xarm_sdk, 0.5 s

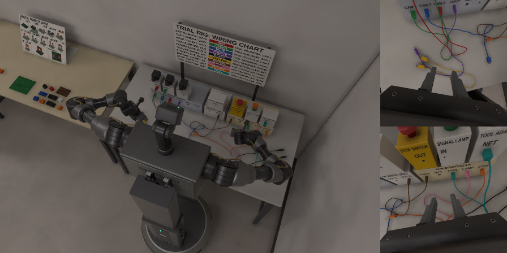R 524 -259 180, 60 7 -80, 11 -99 0, 33. L 391 341 209, 34 -16 -93, -42 -91 0, 36. Base. Camera -403 -300 1874, 44 18 -88, 36 -93 -1
right.set_servo_cartesian([524.4, -258.6, 180.4, -179.8, -37.2, 5.9])
right.set_gripper_position(254)
left.set_servo_cartesian([391.3, 341.5, 208.8, 180.0, -22.0, -25.0])
left.set_gripper_position(276)
base.move(0.0, 0.0, 0.0)

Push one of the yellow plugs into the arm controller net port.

right.set_servo_cartesian([519.3, -162.3, 184.9, -179.6, -41.5, 9.8])
left.set_servo_cartesian([391.8, 341.5, 208.6, 180.0, -21.9, -25.0])
base.move(-0.1, 0.0, 0.0)
